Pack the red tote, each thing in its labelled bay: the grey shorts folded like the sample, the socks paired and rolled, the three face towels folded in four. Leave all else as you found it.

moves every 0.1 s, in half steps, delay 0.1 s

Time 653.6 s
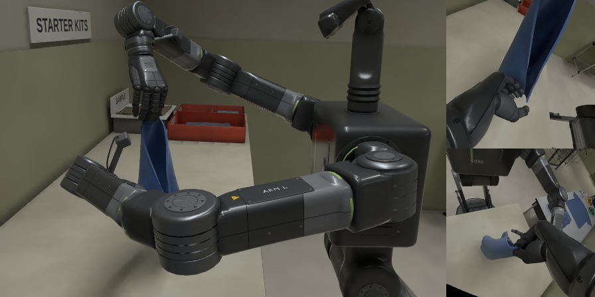C517 R459552480488597519553522418000t518538625i522552626m504550625r487547622l473549609e499533536 L468603461582555515534473410028t515475624i521431625m504432625r488431622l473429609e489569376

L504498499500498500500
L505498497500494500500
L507498498500486500500
L507498498501482498500
L509496497503478499500
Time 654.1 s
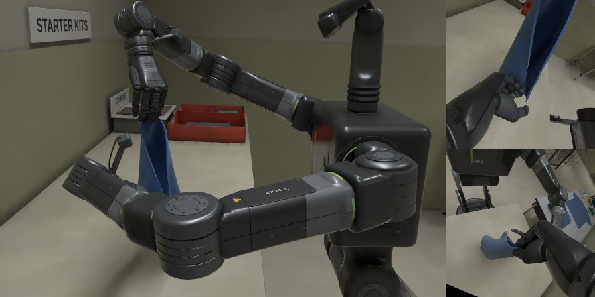C517 R459552480488597519553522418000t518538625i522552626m504550625r487547622l473549609e499533536 L468603461581555519539473412028t515475624i521431625m504432625r488431622l473429609e490569373

L509496497503476499500
L510496495503472499500
L509498497501472498500
L509496497501472498500
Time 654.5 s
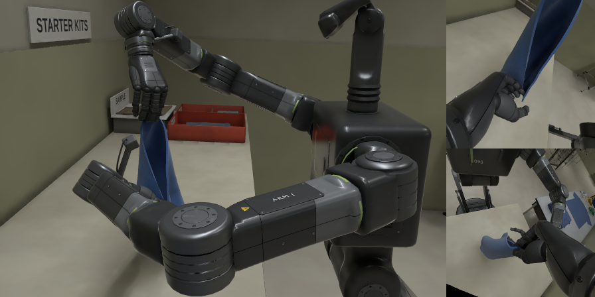C517 R459552480488597519553522418000t518538625i522552626m504550625r487547622l473549609e499533536 L469602461578553533553473419028t515475624i521431625m504432625r488431622l473429609e493570366

L511496499503472499500
L511496499503472499500e521488463
L511496499503472499500
L508494501501472498500
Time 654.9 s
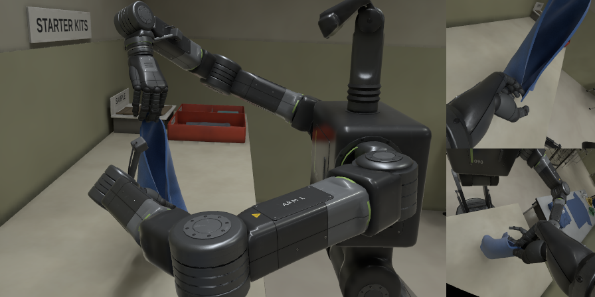C517 R459552480488597519553522418000t518538625i522552626m504550625r487547622l473549609e499533536 L471602461571552548566474430028t515475624i521431625m504432625r488431622l473429609e498569358

L510496501501472498500
L510498501501476498500
L508498501500480500500
L506496500500484500500
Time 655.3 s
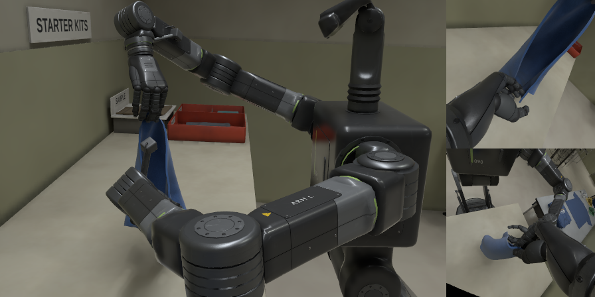C517 R459552480488597519553522418000t518538625i522552626m504550625r487547622l473549609e499533536 L472602461562551559577473442028t515475624i521431625m504432625r488431622l473429609e501566352

L506496502502488501500
L504498501
L504498501500498500500
hold
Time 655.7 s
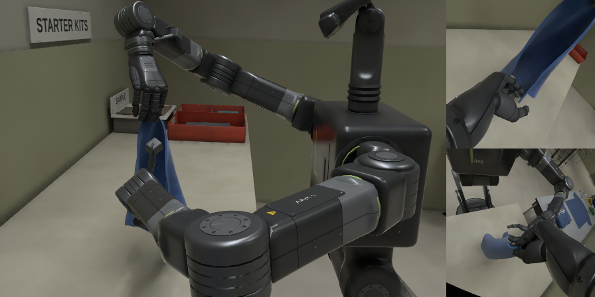C517 R459552480488597519553522418000t518538625i522552626m504550625r487547622l473549609e499533536 L472602462558550564581474447028t515475624i521431625m504432625r488431622l473429609e503564350

hold
hold
hold
hold
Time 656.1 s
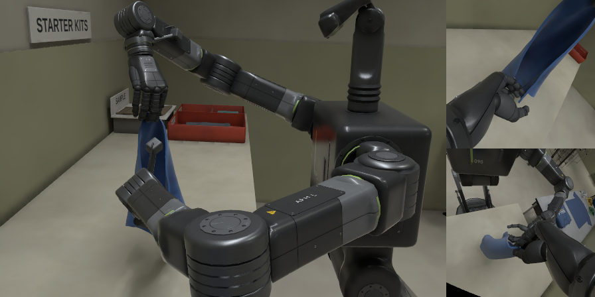C517 R459552480488597519553522418000t518538625i522552626m504550625r487547622l473549609e499533536 L472602462558551564581473448028t515475624i521431625m504432625r488431622l473429609e503564350

L501498503
hold
hold
hold
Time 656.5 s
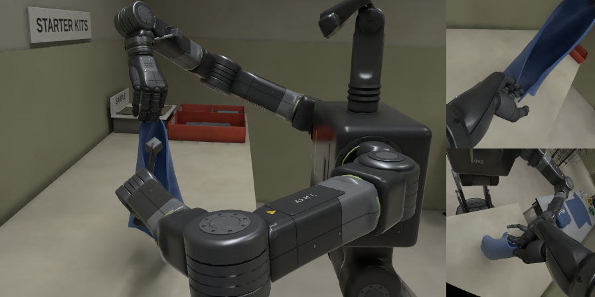C517 R459552480488597519553522418000t518538625i522552626m504550625r487547622l473549609e499533536 L472602462558551564581473447028t515475624i521431625m504432625r488431622l473429609e503564350

hold
hold
hold
hold
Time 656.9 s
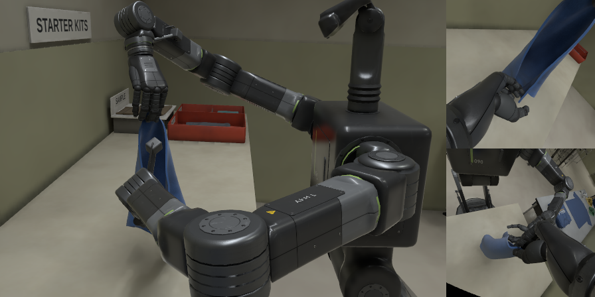C517 R459552480488597519553522418000t518538625i522552626m504550625r487547622l473549609e499533536 L472602462558551564581473447028t515475624i521431625m504432625r488431622l473429609e503564350

hold
hold
hold
hold
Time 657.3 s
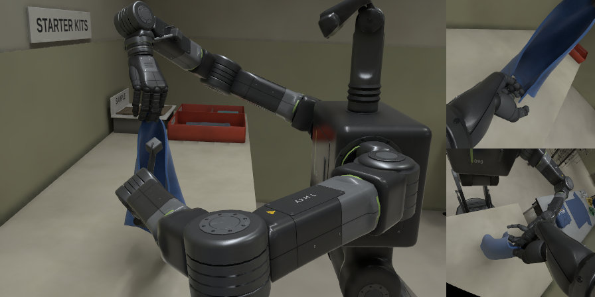C517 R459552480488597519553522418000t518538625i522552626m504550625r487547622l473549609e499533536 L472602462558551564581473447028t515475624i521431625m504432625r488431622l473429609e503564350

hold
hold
hold
hold
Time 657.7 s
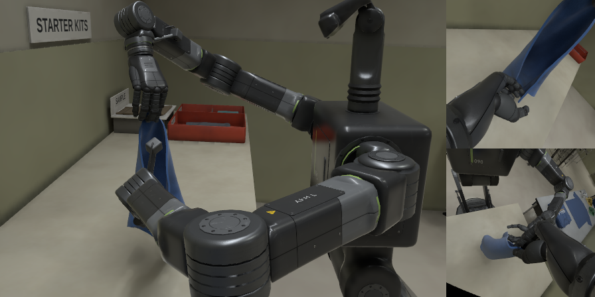C517 R459552480488597519553522418000t518538625i522552626m504550625r487547622l473549609e499533536 L472602462558551564581473447028t515475624i521431625m504432625r488431622l473429609e503564350

hold
hold
L501494504
L497488510
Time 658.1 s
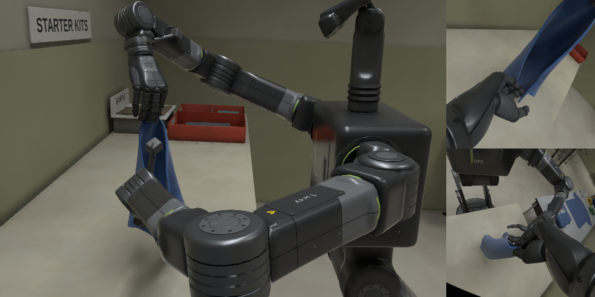C517 R459552480488597519553522418000t518538625i522552626m504550625r487547622l473549609e499533536 L472602462558551564581473447028t515475624i521431625m504432625r488431622l473429609e503564350

L493480515
L493476516
L492474518
L494478519
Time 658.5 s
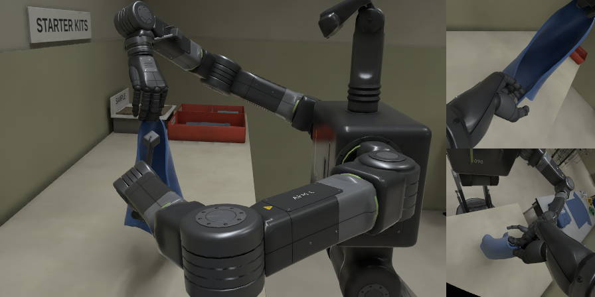C517 R459552480488597519553522418000t518538625i522552626m504550625r487547622l473549609e499533536 L471598464558551564581473447028t515475624i521431625m504432625r488431622l473429609e501563352

L496494511
L499514502
L501522496e500506500
L504518495
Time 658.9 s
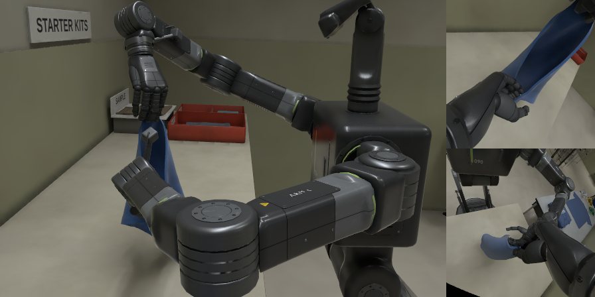C517 R459552480488597519553522418000t518538625i522552626m504550625r487547622l473549609e499533536 L470598466558551564581473447028t515475624i521431625m504432625r488431622l473429609e500563354

L503508497
hold
hold
hold
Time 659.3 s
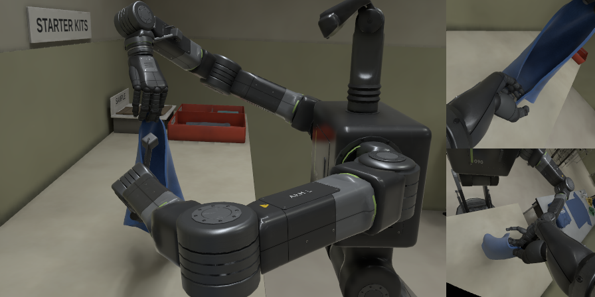C517 R459552480488597519553522418000t518538625i522552626m504550625r487547622l473549609e499533536 L470600465558551564581473447028t515475624i521431625m504432625r488431622l473429609e500563353

hold
hold
hold
hold
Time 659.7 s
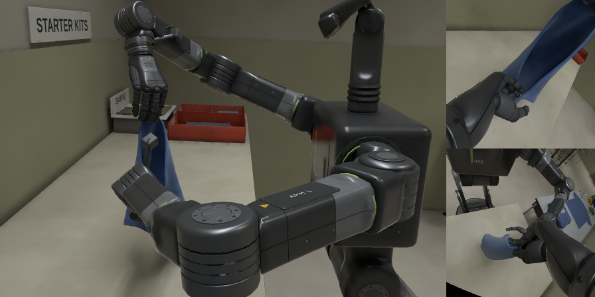C517 R459552480488597519553522418000t518538625i522552626m504550625r487547622l473549609e499533536 L470600465558551564581473447028t515475624i521431625m504432625r488431622l473429609e500563353

hold
hold
hold
hold
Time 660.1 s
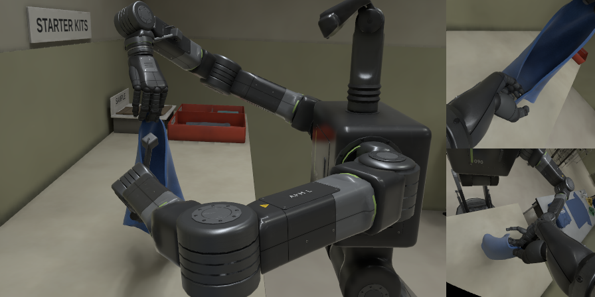C517 R459552480488597519553522418000t518538625i522552626m504550625r487547622l473549609e499533536 L470600465558551564581473447028t515475624i521431625m504432625r488431622l473429609e500563353

hold
hold
hold
hold
